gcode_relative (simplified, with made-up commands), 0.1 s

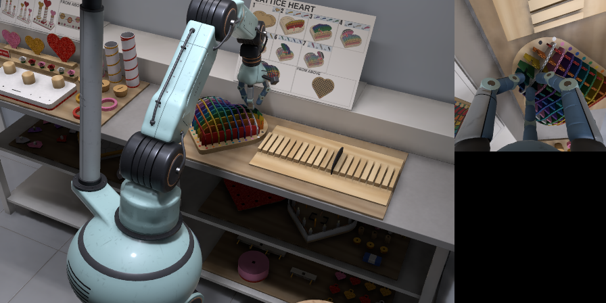R 502 264 888, 5 -2 -100, -94 34 -6, 22, tips 0 -19 147, 16 10 147, -16 10 147. Base. Camera -546 -914 1906, 49 62 -61, 78 -62 0

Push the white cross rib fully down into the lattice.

G91 G1 X-0.1 Y0.1 Z-4.4 A0.0 B0.0 C0.0 S22.4
